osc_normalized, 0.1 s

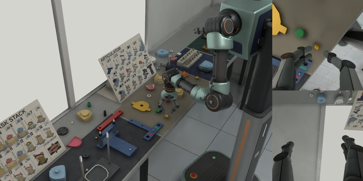R 474 -245 1134, 97 4 -25, -7 99 -12, 126, tips 0 -75 146, 12 74 147, -12 74 147. L 270 295 858, 0 0 -100, -77 -64 0, 30, tips 0 24 145, 12 -23 146, -12 -23 146. Base. Camera -611 1382 2019, 58 -56 -59, -69 -73 0

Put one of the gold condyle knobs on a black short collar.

[0.000, 0.000, 0.000, 0.000, 0.000, 0.000, -1.00, 0.000, 0.000, 0.000, 0.000, 0.000, 0.000, 0.000, 0.000, 0.000, 0.003, 0.002, -0.066, 0.000, 0.000, 0.000, 0.53, 0.000, 0.000, 0.000, 0.000, 0.000, 0.000, 0.000, 0.000, 0.000, 0.000, 0.000, 0.000]
